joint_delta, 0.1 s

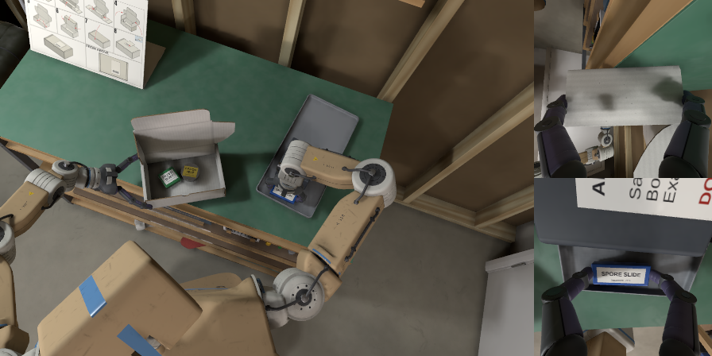R joints 107 57 -127 112 -65 -6 -88, 350 -404 20, 6 -6 -100, -65 -76 0, 79, tips 0 -50 146, 0 45 146. L joints 78 14 -112 52 -15 45 -30, 486 2 42, -7 -84 -53, 100 -8 0, 126, tips 0 85 138, 0 -83 140. Torso joints 489. Base. Camera -7 -122 1230, 32 -18 -93, -28 -96 9

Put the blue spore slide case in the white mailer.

R510503503508489505505486t500526497i500464492 L499500500500501499499500t500479508i500534510 B500500500
